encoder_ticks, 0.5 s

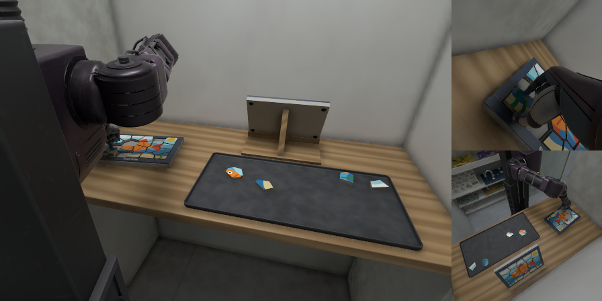R joints 95 1 -125 110 44 -74 125, 434 83 859, 3 0 -100, 100 3 3, 22, tips 12 15 104, 12 63 105, 6 38 53, -9 36 47, -18 35 43. Torso joints 665. Base. Camera -356 -315 1307, 87 -1 -50, -2 -100 0
3126,2056,625,3298,2547,1210,3475,22,12,15,104,12,63,105,6,38,53,-9,36,47,-18,35,43,665,0,0,2048

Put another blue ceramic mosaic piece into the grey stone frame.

3121,2056,623,3297,2538,1210,3479,30,12,11,105,12,68,106,6,38,53,-9,36,47,-18,35,43,665,0,0,2048
